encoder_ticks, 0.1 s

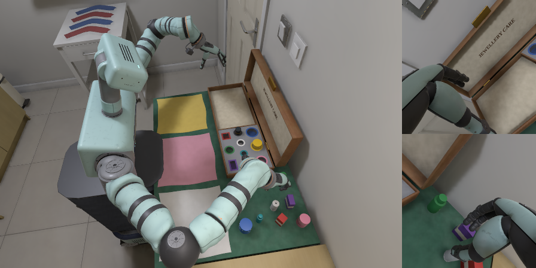R joints 102 81 -84 104 -127 66 -142, 623 -278 108, 0 1 -100, 100 0 0, 37, tips 12 14 104, 18 64 105, 3 63 105. L joints 93 88 -38 123 122 -113 96, 494 248 263, 0 0 -100, -100 0 0, 81, tips 13 10 103, 18 -89 104, 3 -90 105. Torso joints 128. Base. Camera 374 -582 883, 3 60 -80, 99 -13 -7
3213,2974,1088,3234,601,2795,429,37,12,14,104,18,64,105,3,63,105,3104,3046,1613,3452,3436,766,3142,81,13,10,103,18,-89,104,3,-90,105,128,0,0,2048

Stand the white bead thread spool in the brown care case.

3180,2997,1089,3204,628,2747,392,37,12,14,104,18,64,105,3,64,105,3105,3046,1612,3451,3436,766,3142,81,13,10,103,18,-89,104,3,-90,105,128,0,0,2048
